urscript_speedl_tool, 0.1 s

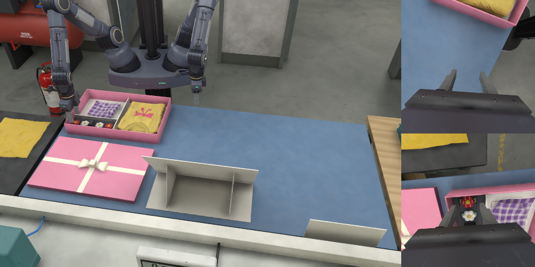R -610 1137 1324, 0 100 0, 16 0 99, 55. L -18 1060 1369, -1 100 -1, -6 0 100, 55. Base. Camera 1213, 0 69 73, 100 0 0

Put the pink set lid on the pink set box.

speedl(in_tool([-0.045, -0.056, -0.125, 0.00, 0.00, 0.00]), a=5) # right
rq_move(127) # right
speedl(in_tool([0.000, 0.000, 0.000, 0.00, 0.00, 0.00]), a=5) # left
rq_move(127) # left
set_base([0.000, 0.000, 0.00])
